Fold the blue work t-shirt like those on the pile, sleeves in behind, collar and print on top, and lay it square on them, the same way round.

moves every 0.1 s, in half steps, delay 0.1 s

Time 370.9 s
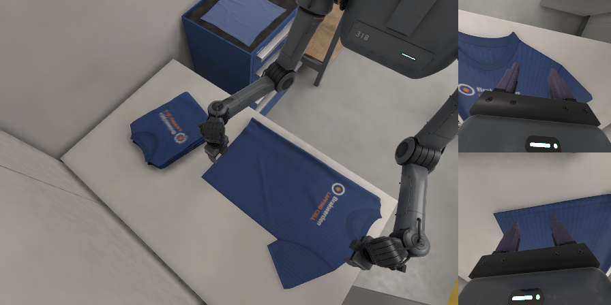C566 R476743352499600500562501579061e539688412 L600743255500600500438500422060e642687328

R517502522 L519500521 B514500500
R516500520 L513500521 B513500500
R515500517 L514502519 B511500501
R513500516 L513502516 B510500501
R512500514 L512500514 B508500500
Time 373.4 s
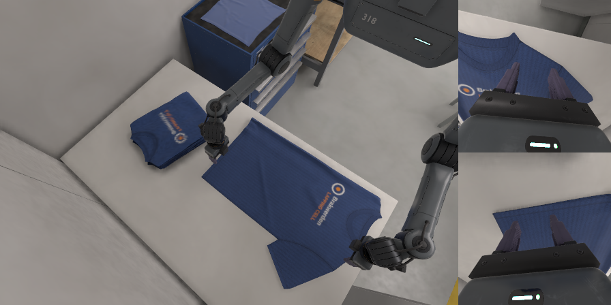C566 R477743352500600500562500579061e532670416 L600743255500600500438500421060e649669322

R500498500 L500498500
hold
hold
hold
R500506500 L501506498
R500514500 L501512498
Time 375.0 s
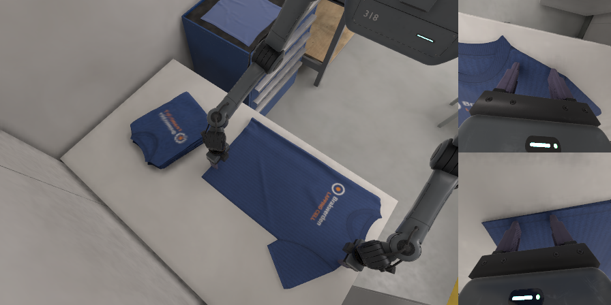C566 R476757351500600500562500578061e525665415 L599757253500600500438500422060e649664314

hold
hold
hold
R500502500 L499502502
R500506500 L499504502
R500506500 L500506500
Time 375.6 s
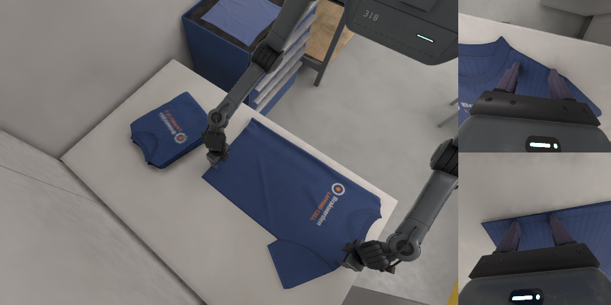C566 R476758351500600500562500578061e525665415 L599758253500600500438500421060e649664314

R500506500 L501506498
R500506500 L500506500
R500506500
hold
L500504500
hold
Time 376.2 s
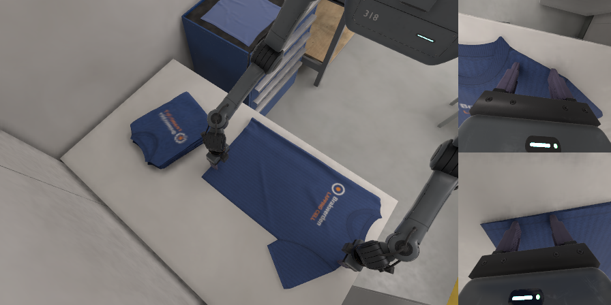C566 R476758351500600500562500578061e524665414 L599758253500600500438500422060e649664314

R502504501
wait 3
R502506501500500500497 L502504501500500500497
L502504501500500500508
R502504501
R502504501499500497496
R502506501499500497508 L499502502
R502506501500500500497 L501504503500500500497
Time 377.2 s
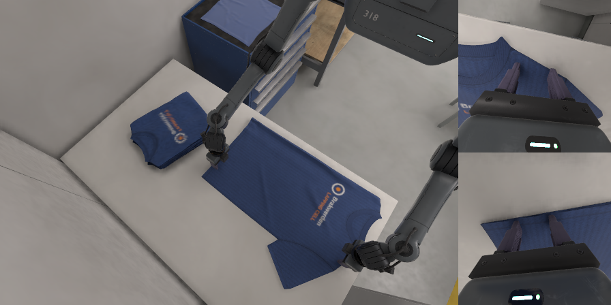C566 R476758351500600500562500578057e524665414 L599758253500600500438500422058e649664313

hold
hold
L501504503500500500508
R503504503
R503504503500500500497 L502506501500500500497
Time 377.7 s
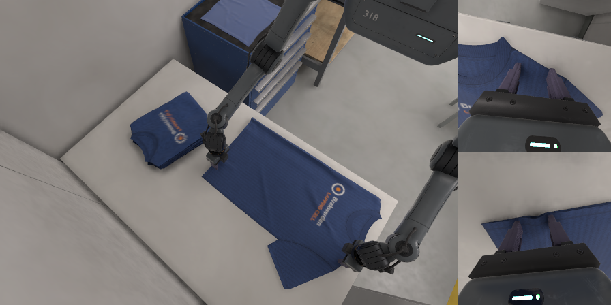C566 R476758350500600500562500578054e524665414 L599758253500600500438500422054e649664314

hold
R502506501501500498497
L503504503498500499508
R502506501500500500497
L501506503500500500497
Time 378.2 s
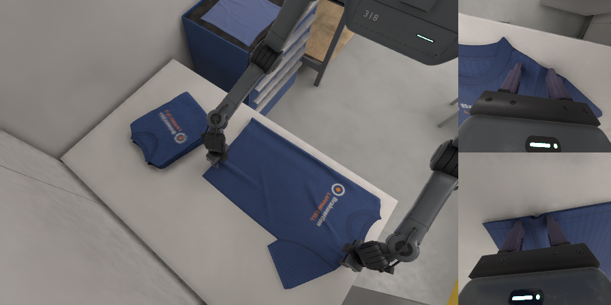C566 R476758350500600500562500578048e524665414 L599758253500600500438500422051e649664314

R503506503500500500497
L503506503500500500497
R503506503500500500497
L501506503500500500496
R503506503501500498497
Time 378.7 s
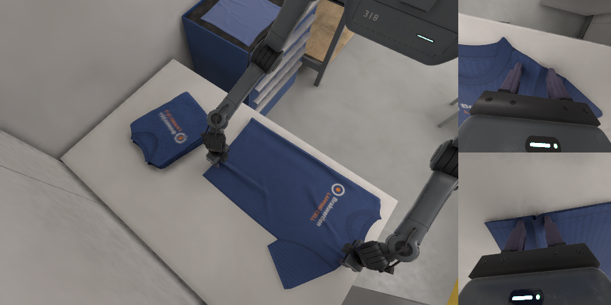C566 R476758350499600500562500579040e524665414 L599758253500600500438500422051e649664313

hold
R503506503500500500497
L503504503500500500497
R503506503500500500497 L503506503500500500508
L503506503500500500497
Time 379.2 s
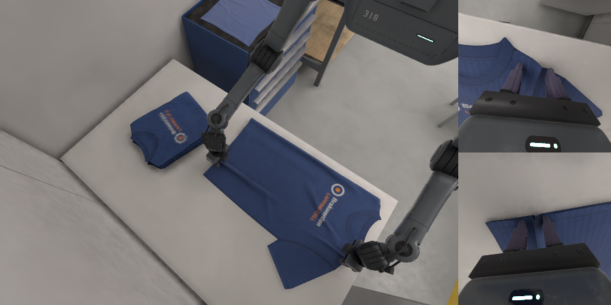C566 R476758350500600500562500579031e524665414 L599758253500600500438500422047e649664313

R503506503501500498497
hold
R503506503500502500497 L503506503500500500508
L503506503500500500497
R503508503500500500497
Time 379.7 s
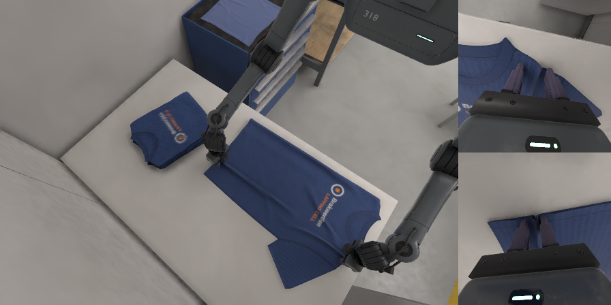C566 R476758350500600500562500578026e524665414 L599758253500600500438500422044e649664313

hold
R503506503501500498497 L503506503500500500496
hold
R503506503500500500497 L501506503498500499497
hold
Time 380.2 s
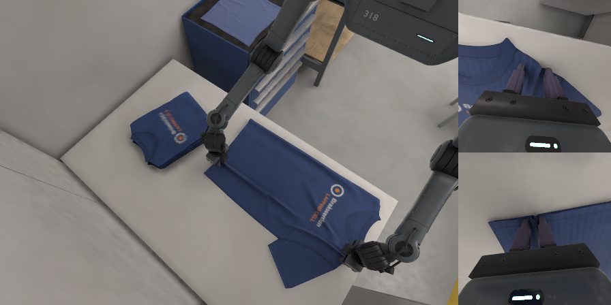C566 R476758350500600500562500578018e524665414 L599758253500600500438500422038e649664313

R503506503500500500497 L503506503500500500497
hold
R503506503501500498497 L503506503500500500497
hold
R501506503500500500497 L501506503500500500497
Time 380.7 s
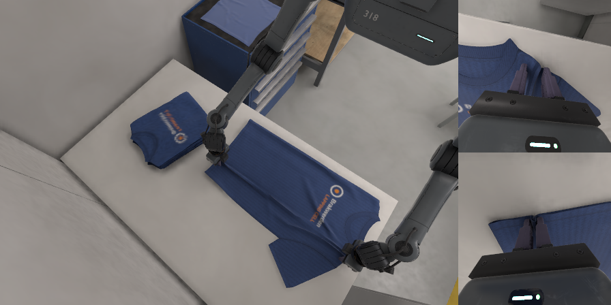C566 R476758350500600500562500578013e524665414 L599758253500600500438500422032e649664313

hold
R503504503500500500497 L501506503500500500497
hold
R501506503500500500497 L503506503500500500497
hold
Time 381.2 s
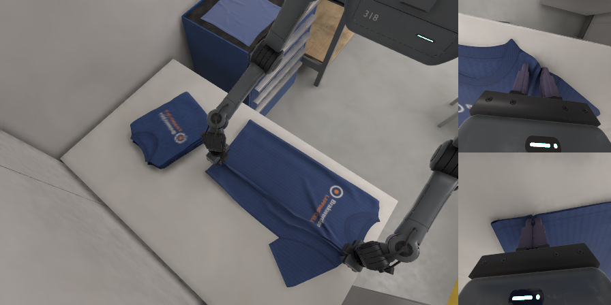C566 R476758350500600500562500579004e524665414 L599758253500600500438500422023e649664313

L503506503500500500497
hold
L501506503500500500497
R503504503501502498508
L501506503500500500497
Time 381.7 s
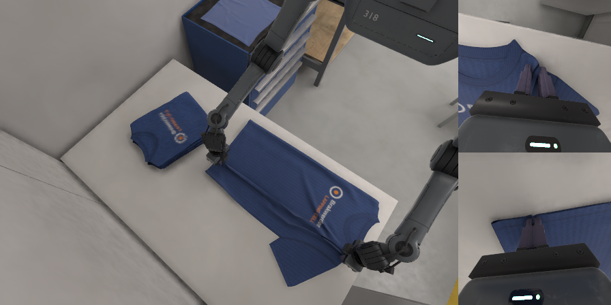C566 R476758350500600500562500579004e524665414 L599758253500600500438500422018e649664313

R501504503500500500500
R501506503 L503506503498500499497
R501506503500500500508
L501506503500500500497
hold
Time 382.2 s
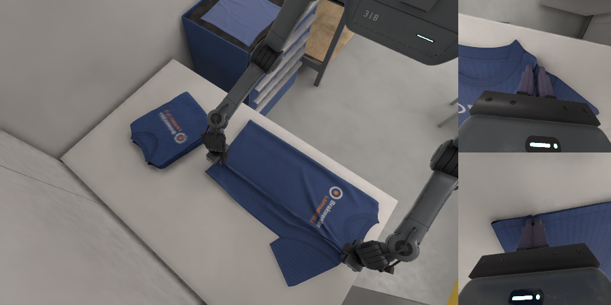C566 R476758350500600500562500578005e524665414 L599758253500600500438500422009e649664314

R501504503 L501506503500500500497
hold
hold
hold
R501506503
hold
hold
R501504503
hold
hold
R501504503500500500492 L503506503500500500497
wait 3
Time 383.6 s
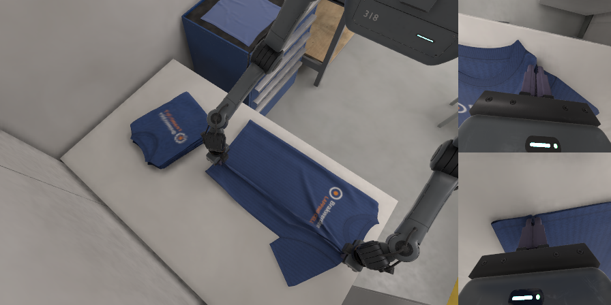C566 R476758350500600500562500578005e524665414 L599758253500600500438500422006e649664314

hold
hold
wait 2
L501506503e499492491
Le503486477
Le507482468
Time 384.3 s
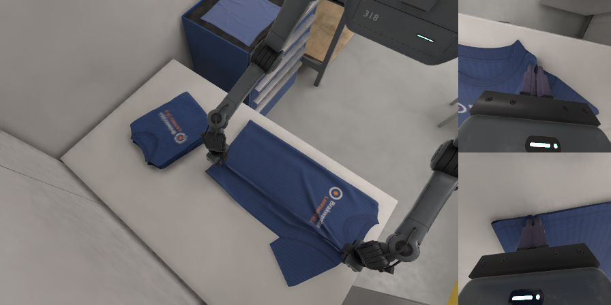C566 R476758350500600500562500578004e524665414 L599758253500600500438500422006e649663313

Le507482464
Le504480465
Le503480467
Le501478468
Le498478469
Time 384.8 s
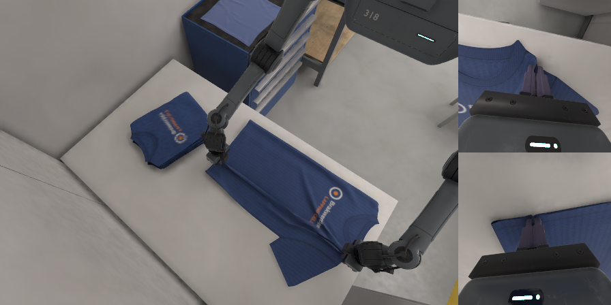C566 R476758350500600500562500578004e524665414 L599758253500600499438499422006e651658304

Le496478468
Le495478470
Le495478472
Le493478475
Le490478476
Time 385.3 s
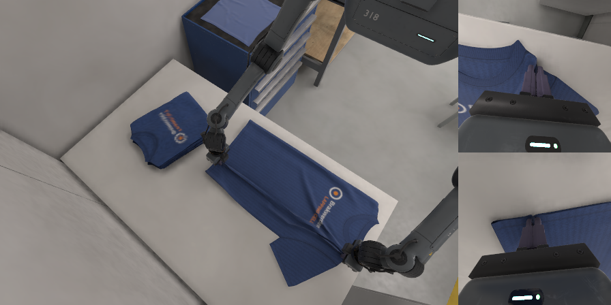C566 R476758350500600500562500578004e524665414 L599758253500600500438500422006e651652296

Le490478476
Le490480478
Le489480480
Le487478479
Le486478481
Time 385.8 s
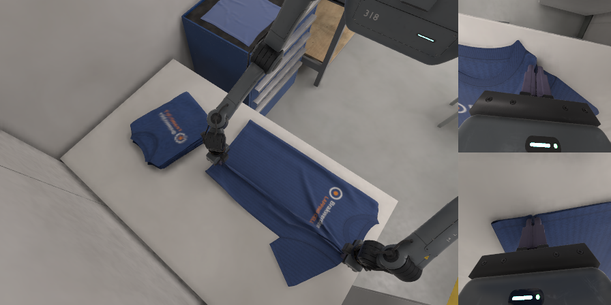C566 R476758350500600500562500578004e524665414 L599758253500600500438500422006e649646290

Le485480483
Le485480483
hold
Re478490500
R502504501e463484500
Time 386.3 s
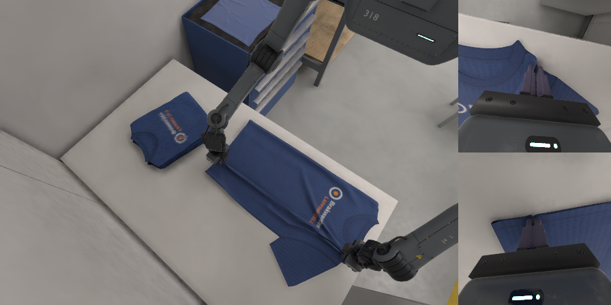C566 R476758350500600500562500578004e524665414 L599758253500600500438500422006e646641285

Re461482499 Le494496498
Re464482498
Re463480495
Re464478493
Re466478492
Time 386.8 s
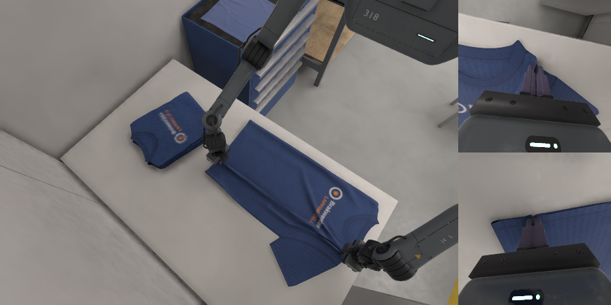C566 R476758350499600500562501578004e514660414 L599758253500600500438500422006e646640284

Re467478491
Re469478491
Re470476489
Re473476487
Re475476487
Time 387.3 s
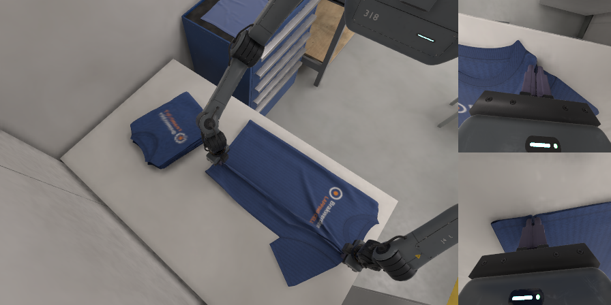C566 R476758350499600500562501578004e506654412 L599758253500600500438500422006e646640284

Re476478486
Re478478486
Re478478484
Re481476483
Re484476482
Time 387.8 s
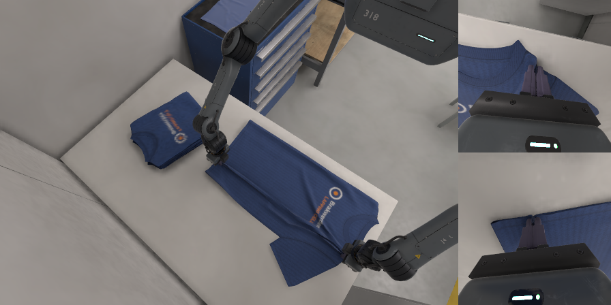C566 R476758350500600500562500578004e499648409 L599758253500600500438500422006e646640284

Re484478482
Re484478482
Re486478481
Re488478482
Re489478480
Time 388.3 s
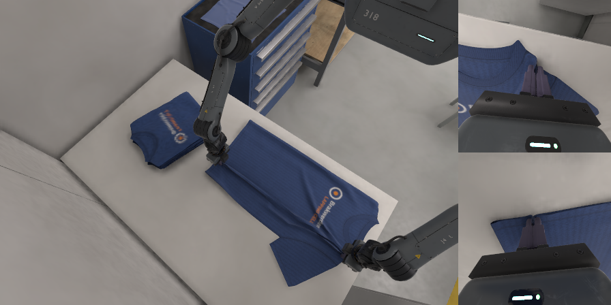C566 R476758350500600500562500578004e494641405 L599758253500600500438500422006e646640284

Re490480483 L503504503
R502500505 L503502503
R505496509 L504498506
R506490511 L507490509
R507482509 L511482511
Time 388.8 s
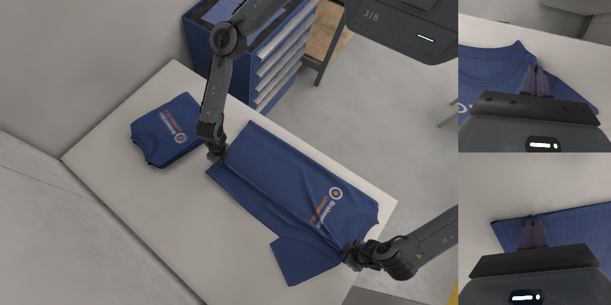C566 R476758351500600500562500578004e491637403 L599758253500600500438500422006e647640284

R508476512 L512476512
R512470518 L515472515
R514466523 L518466520
R517462527501500498500 L520462524
R521460528 L523458527
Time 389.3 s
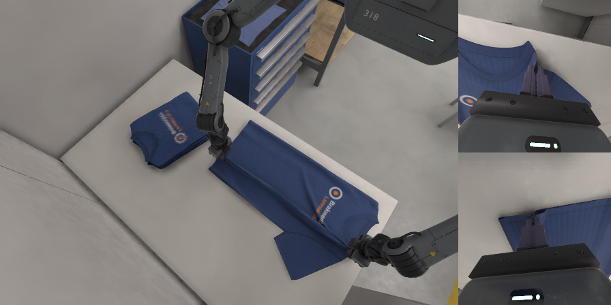C566 R479751356500600500562500578004e486633412 L603751257500600500438500422006e657636281

R524458530 L526458530
R527456533 L525458532
R527458535 L525458534
R525458534 L525456534
R525458532 L527458533
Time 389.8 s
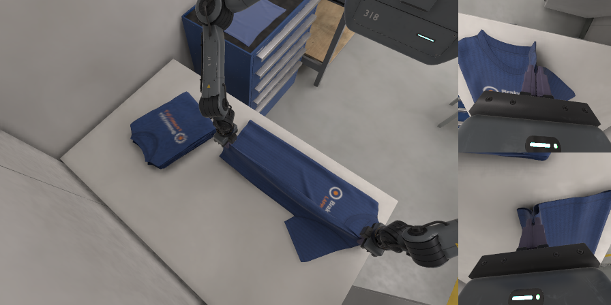C566 R485740363500600500562500578004e481626425 L609740265500600499438499422006e672630280

R525456532 L527458533
R525456532e489472532 L527456533
R525458532 L525456532
R525458532 L525458532
R527458535 L527458533
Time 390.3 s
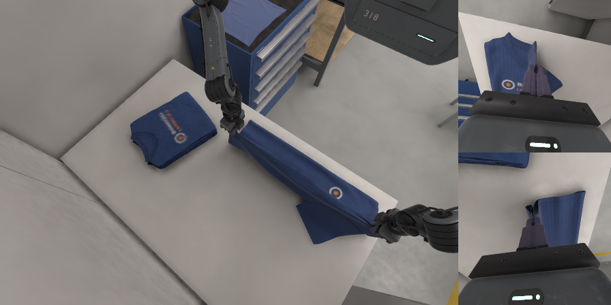C566 R493727373500600500562500578004e478619435 L617727275500600499438499422006e683624280

R527458535 L527458533e527466498
R527458535 L527460533e525464497
R527460533 L527460535
R530464537 L529462538
R529464538 L529464538
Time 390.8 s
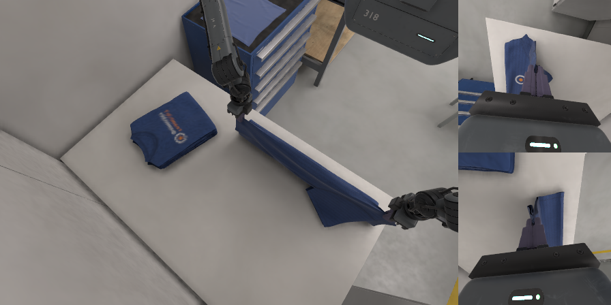C566 R501715382500600500562500578004e477613445 L625715284500600499438499422006e692615281

R529466538e499472528 L529466538
R529468538 L530468537
R527470535 L529470534
R525474532 L525472532
R521476528 L523478529
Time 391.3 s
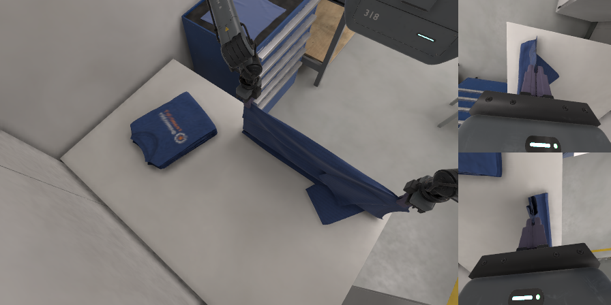C566 R508706392500600500562500578004e478607453 L632707294500600500438500421006e700609283

R519482523 L519482523
R516486520 L516486520
R512490514 L512490514
R507494509 L507494509501500498500
R504496506 L503496503
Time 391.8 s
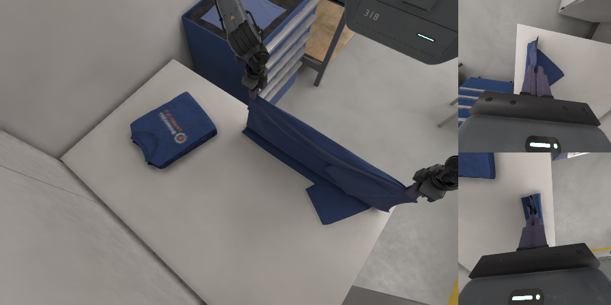C566 R514701399500600500562500578004e479604458 L638701301500600500438500422006e704605286

hold
L502500501
hold
hold
hold
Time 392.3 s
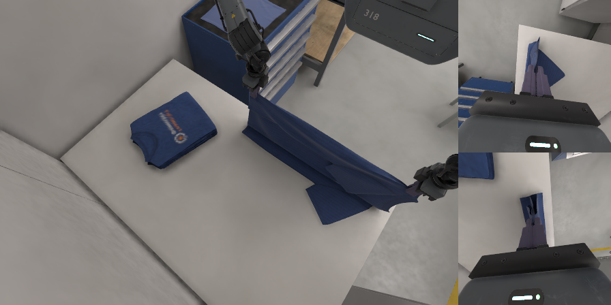C566 R514700400500600500562500578004e479604458 L638701301500600500438500421006e704605285

hold
hold
hold
hold
hold
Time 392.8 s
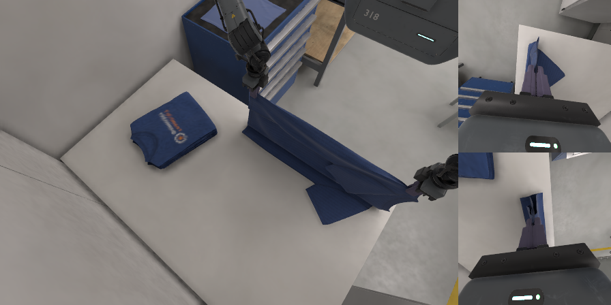C566 R514700400500600500562500578004e479604458 L638701301500600500438500421006e704605285

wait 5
R499500497 L497500497
R496502494 L496500494
R490504487503500499500 L492502488503500499500
R487506484 L489506485
R483508478503500497500 L483508478503500497500
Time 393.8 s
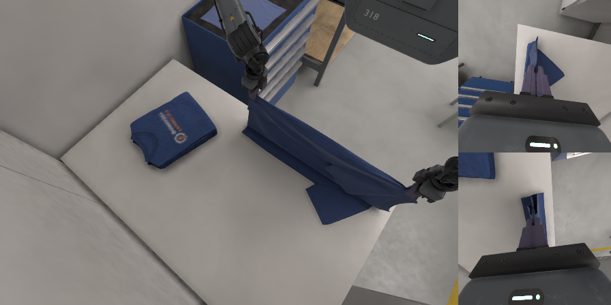C566 R513701398501600501562499578004e478604457 L637701300501600501438501421006e704605285

R481512477506498496500 L480510474506502496500
R477514473506498496500 L476514470506502496500
R476518468506500496500 L476518470506500496500
R476522470506500496500 L477520471507500494500
R477522471507500494500 L478522469507500494500e460514481
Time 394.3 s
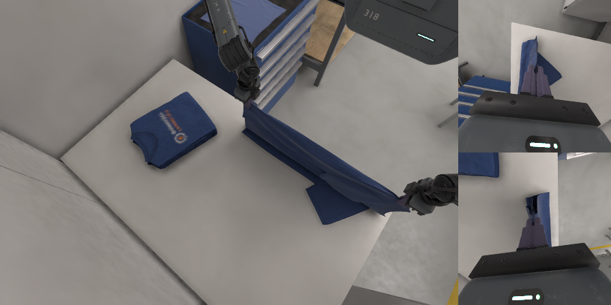C566 R507705390505600506562492578004e477608449 L631705292504600506438508422006e697610282

R477524471509500495500 L477526471507500494500e457508478
R479526474509500495500e496514457 L479526474507500494500e455506479
R480528476507500494500e497512462 L480526474507500494500e458506482
R480530476504500495500e499514465 L480530474504500495500e460512487
R481532477506500496500 L481532477504500495500e463518491
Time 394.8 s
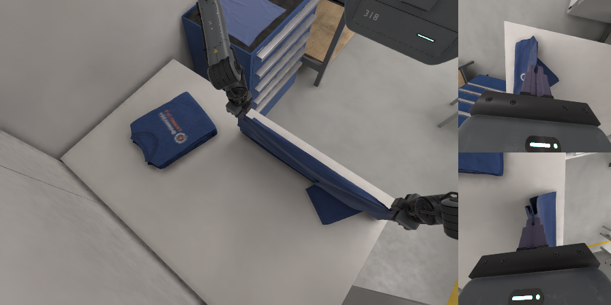C566 R502712384509599512561484578004e476612438 L626712286509599512439516423006e685613276

R481532477506500496500 L481532477506500496500
R483532478506500496500 L481532477506500496500
R483532478505500498500 L483532478504500495500
R484532480503500497500 L484530480504500495500
R485528483503500497500 L486528481503500497500
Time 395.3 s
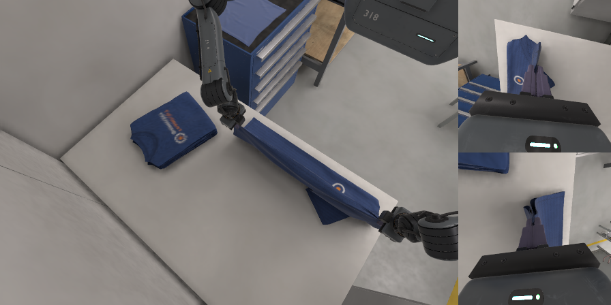C566 R496722377513597518560478576004e477618428 L620722279514597518439523424006e674618275

R488522486503500497500 L489524485503500497500
R492518488503500497500 L493518491
R492512492 L494512493
R495508496 L498508495501500498500
hold
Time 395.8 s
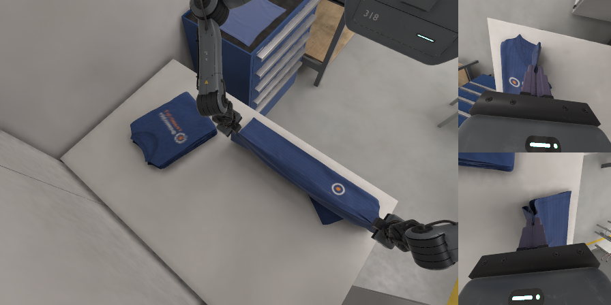C566 R494727374516597520560474576004e478621421 L618727275516597520440525424006e668622274

hold
hold
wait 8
R500502500503500499500 L500502500
R500504500 L500504500
R501508498503500499500 L500510500503500499500
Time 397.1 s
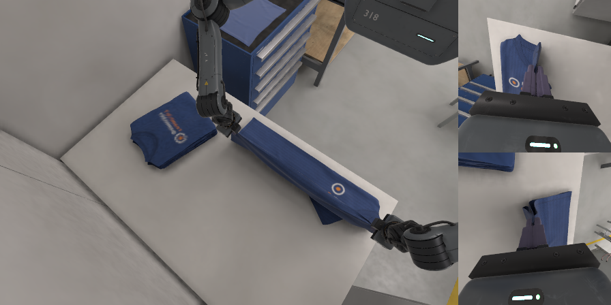C566 R493727373516596521560474576004e478622420 L618727275516597520440526424006e667622274

R500514500503500497500 L500514500505500498500
R500518500504500495500 L499518497
R498522499504500495500 L499522497503500497500
R499528497506500496500 L499526497506502496500
R497530497506500496500 L497530497507500494500
